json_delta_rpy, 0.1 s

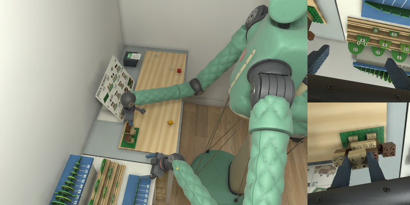R 695 122 946, 0 0 -100, -17 99 0, 31. L 533 393 950, 77 0 -64, 0 100 0, 110. Base. Camera 358 891 2112, 16 -62 -77, -97 -23 -1

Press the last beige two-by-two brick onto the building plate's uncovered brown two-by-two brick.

{"right": {"position": {"x": 3.5, "y": 20.6, "z": -1.4}, "rotation": {"roll": -0.1, "pitch": -0.2, "yaw": -1.2}, "grip": 0.19}}
